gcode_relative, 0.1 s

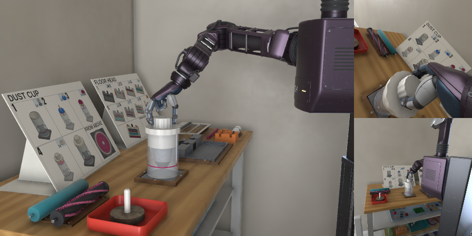R 477 -137 174, -1 1 -100, 100 -1 -1, 49, tips 12 9 104, 21 69 105, 5 70 105, -8 35 47, -18 35 43. Base. Camera 451 968 381, -1 -98 -18, -100 1 0

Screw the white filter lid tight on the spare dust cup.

G91 G1 X0.2 Y0.1 Z-0.5 A-0.1 B-0.1 C-11.7 S33.9
